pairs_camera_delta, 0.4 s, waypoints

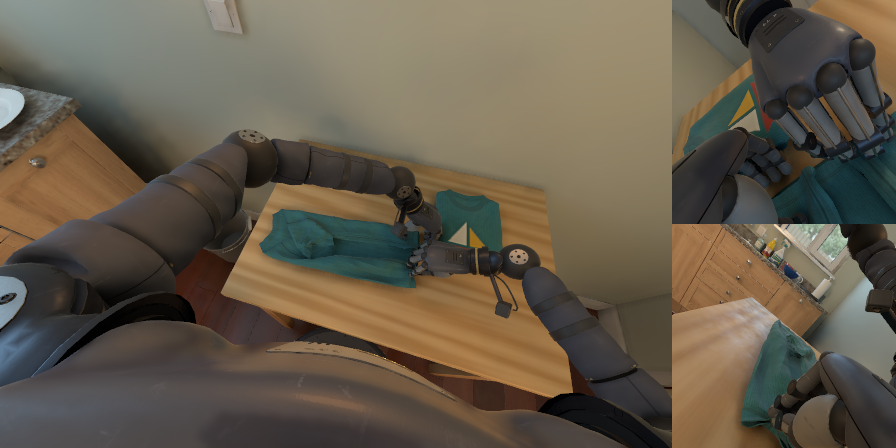R 200 123 647, -40 37 84, -89 -38 -26, 0, tips 15 44 124, 22 50 125, 4 51 127, -12 47 122, -28 49 109. L 227 39 707, -4 48 88, -97 -21 7, 41, tips 15 -18 124, 21 -74 125, 4 -75 125, -12 -74 121, -27 -77 109. Camera 1431, 0 -49 -87

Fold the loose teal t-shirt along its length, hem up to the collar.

R: position x=+0 y=+0 z=+0 thumb thumb_x=+6 thumb_y=+39 thumb_z=-24 index index_x=-4 index_y=-24 index_z=-12 middle middle_x=+2 middle_y=-15 middle_z=-9 ring ring_x=+0 ring_y=+1 ring_z=+0 little little_x=+0 little_y=+1 little_z=+0 | L: position x=-6 y=-1 z=+2 rotation rx=+0.0 ry=-0.2 rz=+0.1 grip=-13 thumb thumb_x=+0 thumb_y=-7 thumb_z=+0 index index_x=+0 index_y=+8 index_z=+0 middle middle_x=+0 middle_y=+8 middle_z=+0 ring ring_x=+0 ring_y=+8 ring_z=+0 little little_x=+0 little_y=+8 little_z=+0
